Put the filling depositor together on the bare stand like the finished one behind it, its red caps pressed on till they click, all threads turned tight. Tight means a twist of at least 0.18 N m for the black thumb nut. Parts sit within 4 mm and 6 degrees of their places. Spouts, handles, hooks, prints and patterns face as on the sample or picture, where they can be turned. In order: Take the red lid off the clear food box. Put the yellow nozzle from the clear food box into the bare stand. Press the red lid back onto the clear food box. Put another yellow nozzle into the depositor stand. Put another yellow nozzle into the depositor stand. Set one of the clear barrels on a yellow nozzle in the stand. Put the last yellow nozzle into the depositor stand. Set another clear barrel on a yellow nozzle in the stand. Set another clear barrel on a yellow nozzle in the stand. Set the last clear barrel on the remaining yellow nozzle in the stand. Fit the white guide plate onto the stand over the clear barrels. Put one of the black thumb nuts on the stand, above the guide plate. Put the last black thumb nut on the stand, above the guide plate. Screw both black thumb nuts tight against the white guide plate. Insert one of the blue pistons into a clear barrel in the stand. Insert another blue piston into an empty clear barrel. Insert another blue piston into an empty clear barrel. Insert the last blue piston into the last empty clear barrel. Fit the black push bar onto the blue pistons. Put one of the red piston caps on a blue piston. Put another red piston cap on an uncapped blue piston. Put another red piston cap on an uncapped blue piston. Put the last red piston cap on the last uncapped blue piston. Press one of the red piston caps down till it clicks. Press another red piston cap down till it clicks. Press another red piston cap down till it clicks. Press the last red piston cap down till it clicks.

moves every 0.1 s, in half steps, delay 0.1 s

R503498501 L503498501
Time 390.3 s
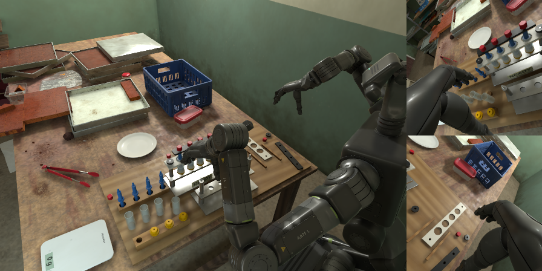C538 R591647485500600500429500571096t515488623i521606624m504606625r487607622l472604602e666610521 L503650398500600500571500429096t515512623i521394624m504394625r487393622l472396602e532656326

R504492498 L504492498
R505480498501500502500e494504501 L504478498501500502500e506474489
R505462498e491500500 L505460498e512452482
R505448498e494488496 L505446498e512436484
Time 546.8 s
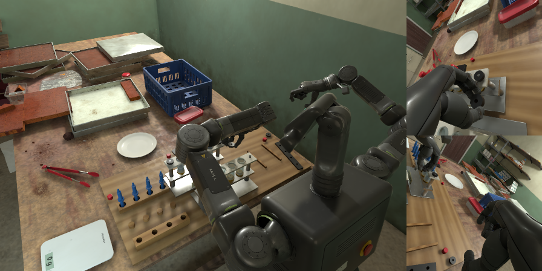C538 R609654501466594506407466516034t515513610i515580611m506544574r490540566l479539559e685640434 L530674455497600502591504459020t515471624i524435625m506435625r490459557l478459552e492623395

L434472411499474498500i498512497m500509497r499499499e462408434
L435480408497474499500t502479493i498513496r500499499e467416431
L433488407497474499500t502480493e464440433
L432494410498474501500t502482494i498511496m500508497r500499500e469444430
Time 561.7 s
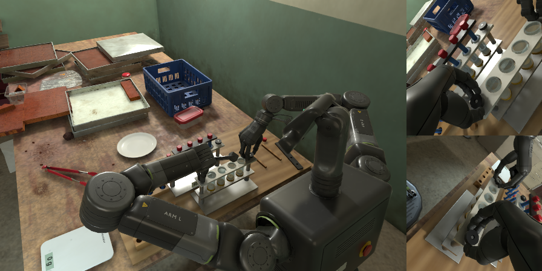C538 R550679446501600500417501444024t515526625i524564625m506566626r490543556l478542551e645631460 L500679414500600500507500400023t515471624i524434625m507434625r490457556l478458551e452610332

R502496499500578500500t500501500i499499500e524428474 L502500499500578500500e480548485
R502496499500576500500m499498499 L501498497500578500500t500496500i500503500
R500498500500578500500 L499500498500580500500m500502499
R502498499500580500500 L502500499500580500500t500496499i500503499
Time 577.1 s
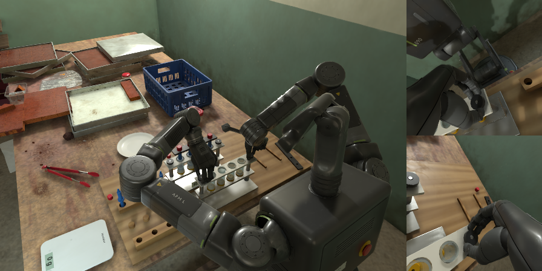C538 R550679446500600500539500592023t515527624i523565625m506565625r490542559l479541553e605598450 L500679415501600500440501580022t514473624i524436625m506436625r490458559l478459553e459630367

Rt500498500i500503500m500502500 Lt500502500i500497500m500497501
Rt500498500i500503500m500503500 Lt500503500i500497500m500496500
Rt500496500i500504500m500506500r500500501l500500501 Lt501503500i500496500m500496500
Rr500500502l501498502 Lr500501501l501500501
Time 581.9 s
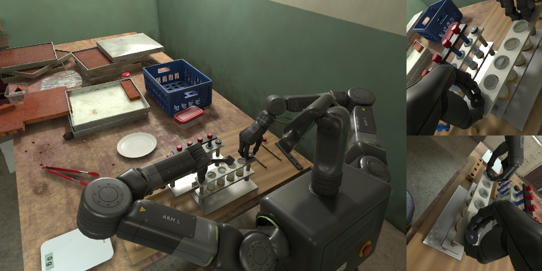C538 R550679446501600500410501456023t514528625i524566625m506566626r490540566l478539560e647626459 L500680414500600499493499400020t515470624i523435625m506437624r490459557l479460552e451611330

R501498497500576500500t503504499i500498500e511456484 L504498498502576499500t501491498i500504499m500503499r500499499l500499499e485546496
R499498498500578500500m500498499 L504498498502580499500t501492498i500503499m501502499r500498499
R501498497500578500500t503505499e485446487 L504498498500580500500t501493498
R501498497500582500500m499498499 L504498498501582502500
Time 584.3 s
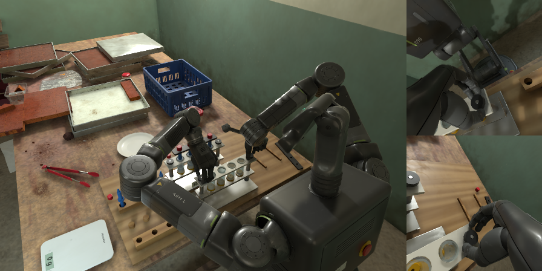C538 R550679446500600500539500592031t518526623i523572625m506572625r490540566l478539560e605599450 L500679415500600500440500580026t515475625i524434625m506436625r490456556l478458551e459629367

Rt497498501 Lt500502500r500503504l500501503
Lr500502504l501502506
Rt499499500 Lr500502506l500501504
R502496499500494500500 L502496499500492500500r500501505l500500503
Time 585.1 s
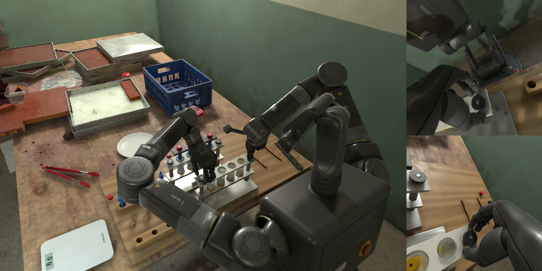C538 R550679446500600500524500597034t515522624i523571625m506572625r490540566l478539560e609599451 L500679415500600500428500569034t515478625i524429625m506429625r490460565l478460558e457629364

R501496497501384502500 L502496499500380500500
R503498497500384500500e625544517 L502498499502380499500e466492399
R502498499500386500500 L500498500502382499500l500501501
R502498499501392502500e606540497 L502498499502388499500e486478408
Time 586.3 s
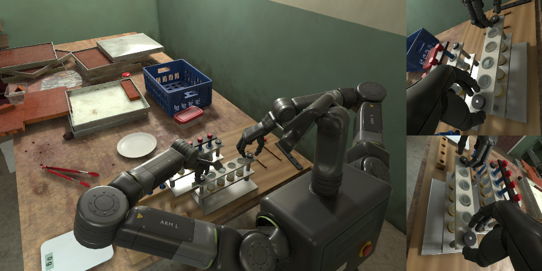C538 R550678446500600500401500486034t515522624i523571625m506572625r490540566l478539560e650622456 L500678414500600500469500405034t515478625i524429625m506429625r490460566l479461560e450613327

R501498497500416500500 L500498500500412500500e496530554
R501498497500402500500 L500496500500398500500e508512582
R501498497500388500500 L500496500503384501500
R501500497500382500500 L502498499503378501500
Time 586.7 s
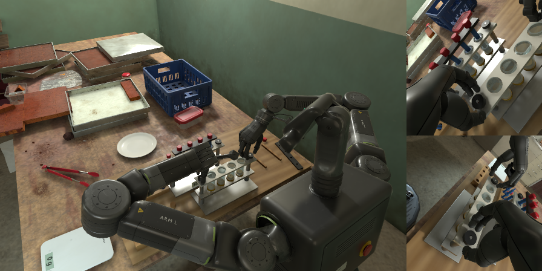C538 R550678446501600500425500433034t515522624i523571625m506572625r490540566l478539560e642633461 L500678414500600499528499404034t515478625i524429625m506429625r490460566l479461560e450616337

R502500499501392502500t500505500i500497500m500496500 L502500499501388502500t500494500i500505500m500503501e561452613
R500504500501420502500i500496500 L502504499498418501500m500504501
R501508497502450499500t500505500i500496500m500496500 L501506497498448501500i500505500m500505500
Rt500503500i500496500m500496500 Lt501497499i500501499m500501499
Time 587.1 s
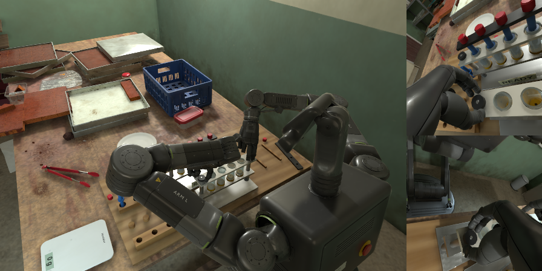C538 R550679446500600499487499401028t515525624i523569625m506569625r490540566l478539560e625637464 L500679415500600501585500447027t515474625i524433625m506431626r490460566l479461560e460609357

R499502498502492499500t501508498m500497499r500500499l501500499 L499502498500492500500t501490497i499503499m500503498r500500498l500499499
Rt502521494i499492498m500492497r500500497l501500498 L499500498t501488497i499504499m500504498r500500497l501500497
R501500497500516500500t503528490i499489497m500490496l501500497 L499500498500516500500t501489497i499505499r500500497l501499497
R500500496500558500500t501520493i499493497m500493497r500500497e551494497 L499500498500558500500t502484495i499507498m500506498r500500497e471510449
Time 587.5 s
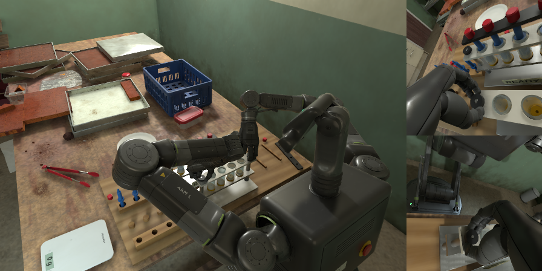C538 R550680446500600500498500400022t516528624i523565625m506565624r490540565l479539559e622637464 L500680415500600500590500457022t515471624i524434625m506433624r490460564l479461558e461609360

R500498496500594500500t501520493i499491497m499491497r500500497l501500497 L499498498500596500500t502482495i499508498m500507498r500500497l501500498
R498498496500612500500t501518494i499493498m499492497r500500497 L499498498500614500500t502481494i499508498m500507498r500500497l500500498
R498498496500610500500t502517496i499494499m499493498r500500497l500500498e590486482 L499498498500614500500t502479493i499509497m499508497r500500497l500500498e453544388
R497498499500602500500m500493498r500500497l500500498 L499498498502606499500t502481493r500500497l500500498e469530400
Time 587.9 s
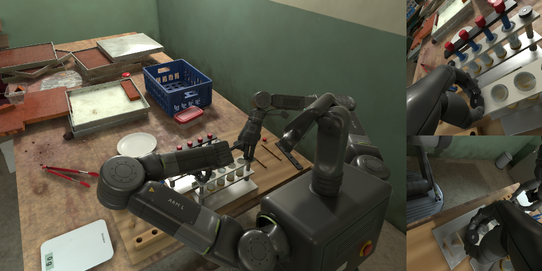C538 R550680446501600500447501415020t515529624i524564624m506565624r490540561l479539555e636636463 L500680415500600499555499416020t515470624i523435625m506434624r490460561l479460555e453614345

R497498499501594502500t502516495l500500498 L500498500502598499500t501483495i499507498m500507498l500499498
R499498498499588503500t501513496i499496499m500496499r500501498l500501498e546466480 L500498500502592499500t501485495r500499498l500499498
R500498500499582503500t500510497i499498499m500498499 L500498500502586499500m500506498l500499498
R500498500500580500500t500508498i499500500m500498500r499501498l500501499 L500498500502582499500t501486496i499505499m500505498e495518485
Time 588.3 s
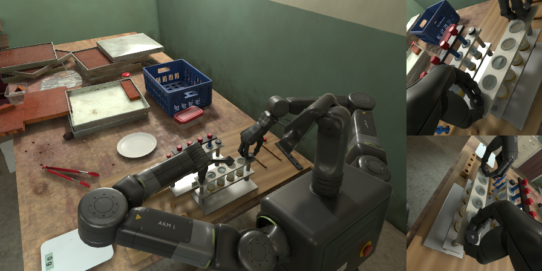C538 R550680446501600500406501466021t515528624i524564625m506565624r491540558l479540553e649631459 L500680414500600499489499401020t515470624i523436625m506434624r490460558l479459553e448619330

R500498500500578500500r499501499l500501499 L500498500502580499500t500487496r499499499l500499499
R498498501502578499500t501510498i500497499m500496499e491462495 L502498499501580502500e495516518
R498498501502578499500t502511497r500502499l500501499 L502498499501580502500t500488497m500504499r499499499
R500500500502584499500i500496499m500495498e461462506 L502498499500588500500i500505499r500498499
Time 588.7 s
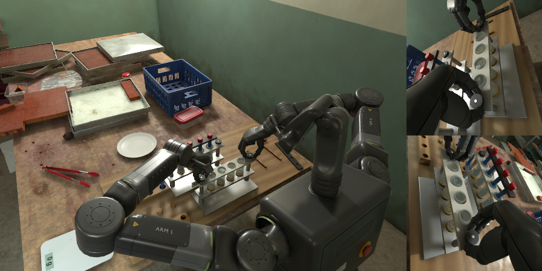C538 R550680445500600499402500519022t514528624i523565625m506565625r490541557l478541551e651625457 L500680414500600500439500421021t515470624i523435625m506434624r490459557l478458551e447623329

R501500502502594499500 L502498499500596500500i500504499
R501498502502602499500 L504498498500606500500e510526583
R501498502502610499500t502513497i499496499m499494498e388460510 L504498498500614500500t499489497
R501498502502614499500 L504498498498618501500t499490497i499503499m500503498
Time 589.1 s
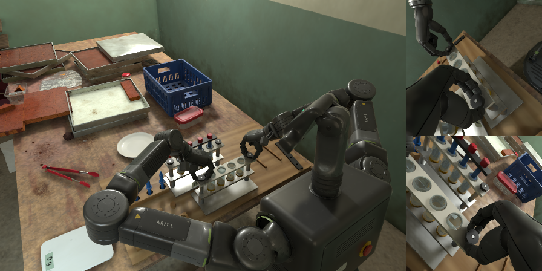C538 R550680445500600499430501572021t515529624i524564625m506565625r490543556l478542551e640618459 L500680415500600500404500472021t515471624i524435625m506434625r490457556l478458551e448629339

R503498501501614497500e371466496 L504498498499620503500t499491497e536506606
R503498501501614497500t502511497i499497499m500495498e378472486 L505498498499620503500t499492498m500503499
R503498501501614497500t502510498m500495499e389456470 L505498496499618503500t499489497i500505499m500504499
R504498500503588497500t502508498i500498499m500496499e422458471 L505498496498590501500t499483495i499507498m500506498
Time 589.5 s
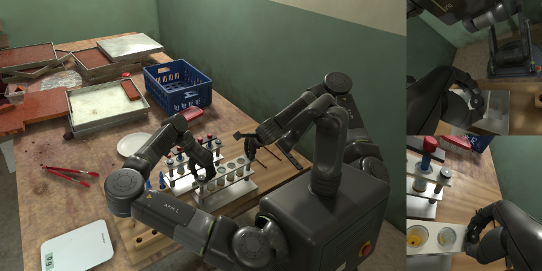C538 R549680446499600499500501600021t515529624i523564625m506565625r490543556l478542551e616611458 L500680415501600501413500549021t515471624i523435625m506434624r490457556l478458551e454631359

R504498500503546497500t502509498 L503498497498548501500t499482494i499507498m500506498
L503498497499516503500t498481494i499508498m500507498
R504498500500502500500i499497500 Lt497483495i499507498m500506498
Rt502510498
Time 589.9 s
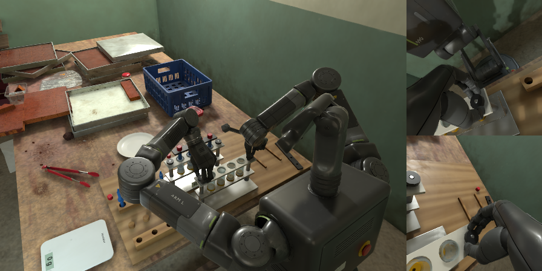C538 R549680446500600500539500592021t515528624i524564625m506565625r490543556l478542551e606606454 L500680415502600501439501579020t517470624i523436625m506435624r490457556l478458551e458631367

Lt496485495i500506498m500505498
Rt501507498i500498499m500497499 Lt497490497i500504499m500503499
Rt500502500i500499500m500499500 Lt499497500i500501500m500501500
Rt500499500i500501500m500501500 Lt500501500i499499500m500499500
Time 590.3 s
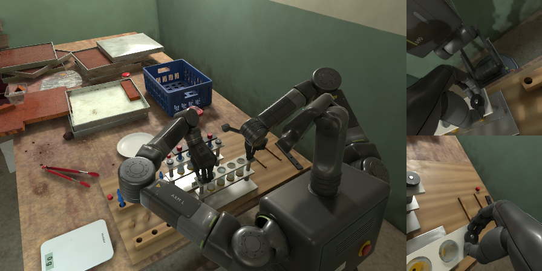C538 R549679446499600500539500592021t515528624i523564625m506565625r490543556l478542551e606606454 L500680415501600501439500579020t516471624i524436625m506435624r490457556l478458551e458630367

Rt500499500i500502500m500502500 Lt500501500i500498500
Rt500499500i500503500m500502500 Lt500501500i500498500m500498500
Rt500498500i500503500m500503500 Lt500501500i500497500m500497500
Rt500495500i500504500m500504500r500499502l500499501 Lt500503499i500497500m500496500
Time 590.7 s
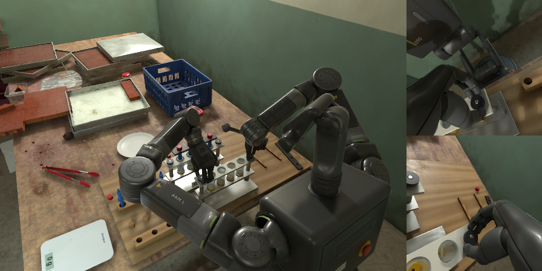C538 R550679446500600500539500592026t515526625i524566625m506567625r490543556l478542551e606606454 L500680415501600500440500580025t517474624i524434625m506434624r490457556l478458551e459630367

Rr500500504l500498504
Rt499496499i500503500r500499503l501497504
Rt499497499m500501500r500498506l501499505 Lt499502500i500498500m500499500r500501502l500501501
R501498497500496500500t500499500 L502496499500496500500t499501501m500499501r500502506l501502505
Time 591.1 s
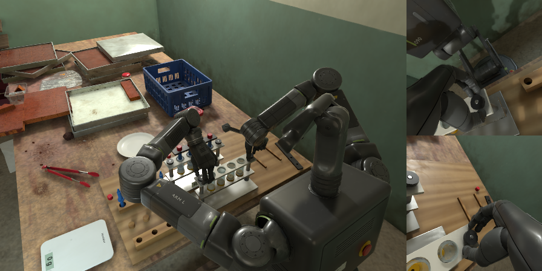C538 R550680446500600500539500592034t515522624i524570625m506571625r490542559l478540554e606606454 L500680415500600500440500580031t517476624i524431625m506430624r490457556l478458551e459630367

R501492497500482500500t500501500r500499505l500500503 L502492499500482500500m500499501r500501504l500501504
R500488500500464500500r500500502 L502488499500464500500r500503504l501502504
R500490500500444500500t500501500r500500502l500500502e545494504 L501490497500446500500t499500500i500499500m500499500r500502504l501502503e479496463
R502494499500432500500e560500506 L501494497500432500500l501501503e476494450
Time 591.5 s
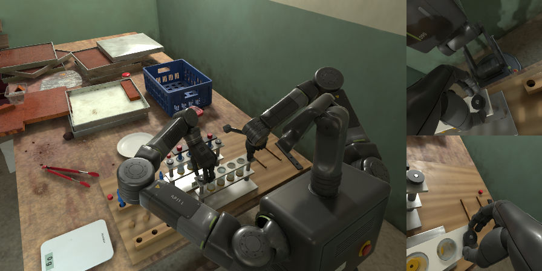C538 R550678446500600500524500597035t515521624i524571625m506571625r490540565l478539558e611605455 L500679415500600500428500569033t516477625i524429625m506429625r490460562l479461556e456630363

R502496499501426502500 L501496497500426500500
R502498499501426502500t500503500i500497500m500497500 L502498499500426500500t500496500i500502501m500504500r500499502l500499502
R502506499500438500500t500504500i500496500m500496500 L502504499500438500500t500495500i500503500m500505500r500499502
R502508499500454500500t500504500i500496500m500496500e546516506 L502508499502454499500t500495500i500504500m500505500e484498459
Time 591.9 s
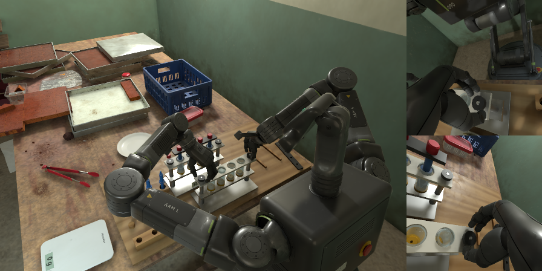C538 R550678446500600500480500598033t515522624i524571625m506571625r490540566l478539559e622607456 L500678414500600500405500532033t515477624i524429625m506429625r490460565l479461559e452630355

R501506497500474500500t500504500i500496500m500496500 L502506499502474499500t500499500i500501500m500501500e492498477
Rt500499500i500499500m501500500 Lt501488497i499505499m500504498r500500499l500500499
R502500499t501510498i499496499m500496499r500500499l501500499 Lt502476492i499511497m499510496r500500497l500500497
Rt502525491i498489496m500489495r500500497l501500498 Lt503474491i499511497m499510496l501500497
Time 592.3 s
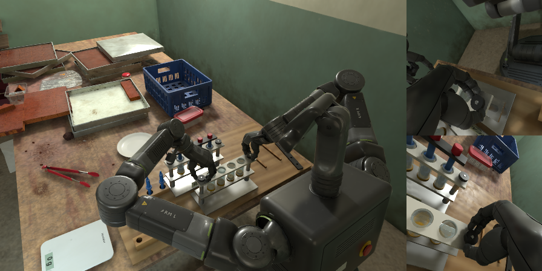C538 R550679446500600500459500591025t515526624i524566625m506566625r490540566l478539559e628609457 L500680415500600500401500510025t515474624i523433625m506434625r490460566l479461559e450630349

Rt505540482i498480493m499481491l501500497 Lt504464483i498515495m499515493r500500497
R503498501501510502500t505541480i498481493m499481491r500500497 L504498498500510500500t505461480i498517493m499517491r500500497l501499498
R503498501501550502500i497481493m499481491r500500497l500500498 L504498498500550500500t505459479i498519493m499520491l500500498
R501498502500592500500t504540480m499480491r500500497l500500498e402480491 L504498500500592500500m500520491r500500497l500500498e531504580
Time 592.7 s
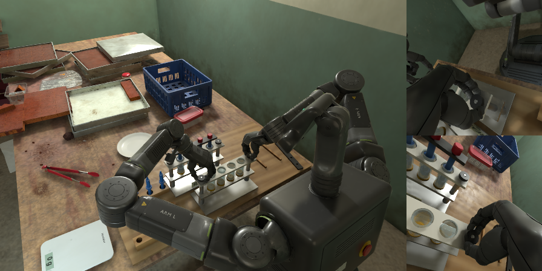C538 R550680446500600500461500592018t516530623i524562624m507564624r490540563l479539556e628609457 L500680414500600500401500512019t516470623i523437624m505436624r490460562l479460556e450630349

R501498502500616500500m498480491r500500497l500501498 L504498500498618501500l500500498
R503498501502610499500r500500497l501501498e401480478 L504498498498612501500t501460479r500499497l500499498e546498585
R504498500502572499500 L503498497498572501500
Rt509540480r500501498l500501498 L502498495498532501500t498460480i496520492m499517492r500499498l500499498
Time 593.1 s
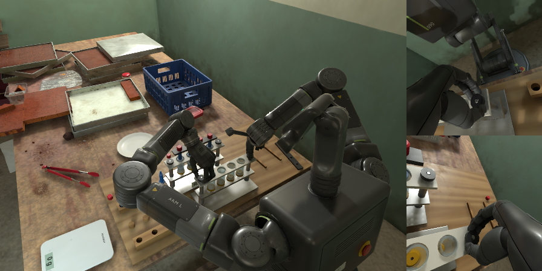C538 R549680446499600500526501597018t512529623i522561624m507564624r490540559l479540554e609606455 L500680415500600500430500571017t521469623i524436625m506438624r490460559l479460553e457631365

R507498497
R505498498499502498500t509539481i499484494m499481491l500501498 Lt496461480r499499499
Rt508538482r499501499l500501499
hold
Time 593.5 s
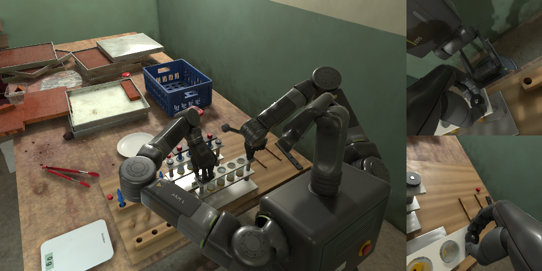C538 R549680446500600500539500592018t513530623i523562624m506564624r490541557l479541552e606605454 L500680415500600500440501580017t521469623i522436625m504438624r490459557l478459551e459630367

R506498499t508536484i497486494m500482492 Lt498463482i499519493r500499499l500499499
Rt504518495i498493498m500491497 Lt497481494i500509497m501508497
Rt499500500i499500500m499500500r501500500 Lt500501500i499500500m500501500r500501500l500501500
Rt500499500i500501500m499501500 Li499499500m500499500r500501501l500501501
Ri500502500m500502500 Lt500501500i500498500m500498500
Rt500499500i500502500m500502500 Li500498500m500497500
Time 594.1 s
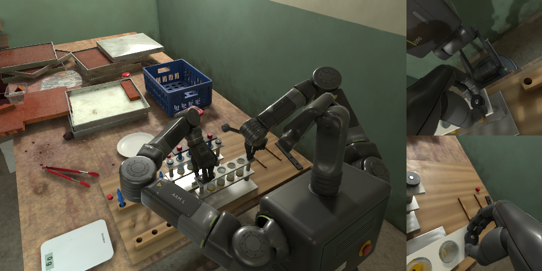C538 R549680446500600500539500592022t513527624i524563625m505565625r491542557l478542551e606605454 L500680415500600499440501580021t521472624i522435625m504438624r490459556l478459551e459630368

Rt500498500i500503500m500503500 Lt499501499i500497500m500496500
Rt501494500i500507500m500505500r500498503l501498502 Lt497506500i501495501m501494501r500500503l501501502
Rt501494500m501504500r499499506l500499503 Lt495506500r500501503l501502503
Rt502495500l500498506 Lt495505501m502496501l501501505
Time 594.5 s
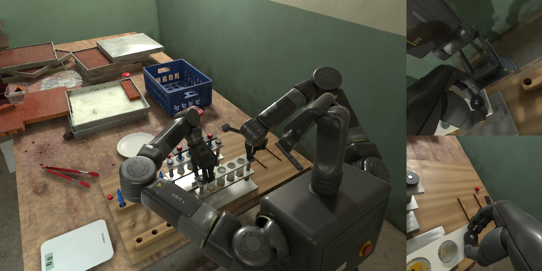C538 R550680446500600500539500592028t514524624i524567625m505569625r491541558l479541552e606605454 L500680414500600499440501580028t520475624i522431625m504433624r490459558l478459552e459630368

Rr500499503l500499504 Lt497501500i501499500r500501506
Rr500500502l500500503 Ll501501503
Ri500500501r500500502l500500502 Lm501499500l500500502
Rt500500501r500500502 Lr500500502l500500502
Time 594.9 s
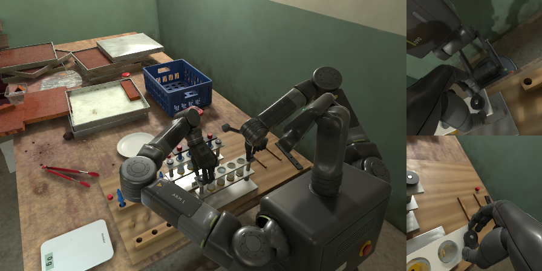C538 R550680446500600500539500592036t515520624i524571625m506571625r490540563l478540557e606605454 L500680414500600499440501580035t515479624i523429625m506430625r490460564l479461557e459630368

Rt500507500i499498500m500497500r500500501
Rt501516497i499494498m500493498r500501498l501500498
Rt501519496i499491498m500492498r500500497
Rt499496501i500503501m500504501r500500502l500500501
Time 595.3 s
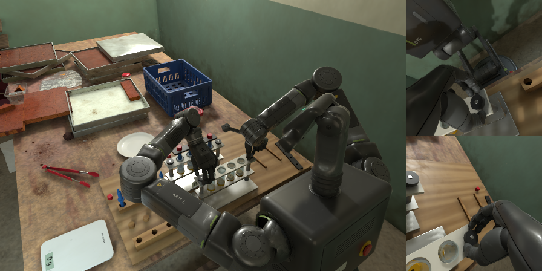C538 R550680446500600500539500592024t516528623i523567624m506566624r490540564l479540557e606605454 L500680414500600499440501580035t515478624i524429625m506429625r490460566l478461559e459630368

Rt499492502r500500502
Rt499491501i501507501m501506501r500500502 L504498500
Rr500500501
Rt500495500m501500500l501499501 L502498499
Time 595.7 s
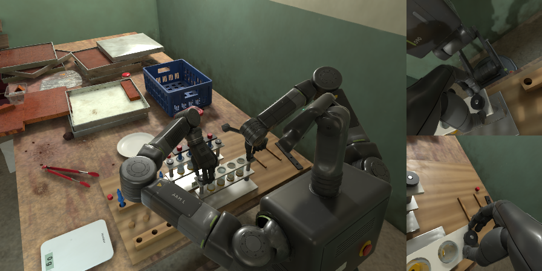C538 R550679446500600500539500592035t515522625i524572625m506572625r490540565l478540559e606605454 L500680415500600499440501580035t515478624i524429625m507429625r490460566l478461559e459630368

Rm500499500
Rt500499500
R501498497500496500500 L501496497502496499500
R501492497500482500500t500501500 L501492497502482499500
R501488497500464500500e526492499 L499488498500464500500
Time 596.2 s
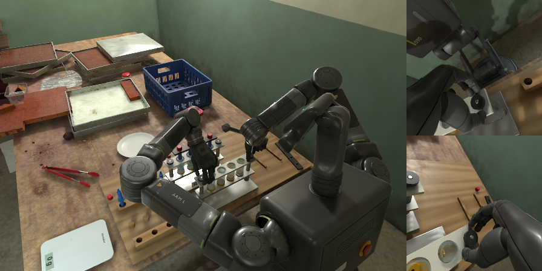C538 R550680446500600500539500592038t515519624i524573625m507571625r490540566l479539560e606605454 L500680415500600500440501580035t515478624i524429625m507429625r490460566l478461559e459631367

R499490498501444502500t500502500i500499500e545494504 L500490500500444500500e480494465
R502494499501432502500t500502500e560502508 L502494499500432500500e475494452
R502496499500426500500 L502496499500426500500
R502500499500426500500t500503500i500497500m500497500 L502498499500426500500t500498500i500504500m500503500
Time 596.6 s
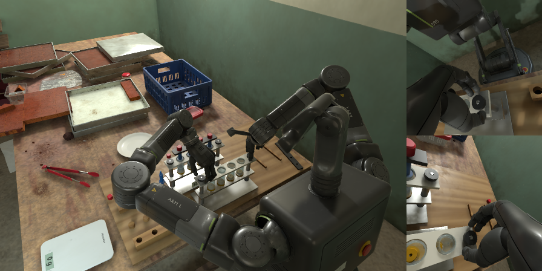C538 R549678446500600500506500600036t515521624i524572625m507571625r490540566l479539560e614604454 L500678415500600500416500555035t515478624i524429625m507429625r490460566l478461559e455630361

R502504499500438500500t500505500i500495500m500495500 L502504499500438500500t500496500i500505500m500504500
R502508499501454502500t500505500i500495500 L502508499502454499500i500505500m500504500e485502461
R502506499501474502500t500505500i500496500m500496500 L502506499502474499500t499497500i500503500m500504500e492498477
Rt500506499i499497499m500497499l500500499 Lt500501500i500501500m500500501
